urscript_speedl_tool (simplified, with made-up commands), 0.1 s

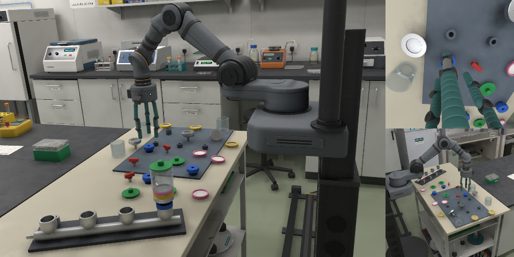R -207 475 1425, 0 100 0, 83 0 56, 57. Base. Camera 564, -2 31 95, 100 6 0

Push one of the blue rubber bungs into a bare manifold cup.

speedl(in_tool([0.001, -0.003, 0.037, 0.00, 0.00, 0.00]), a=5)
rq_move(141)
set_base([0.000, 0.000, 0.00])
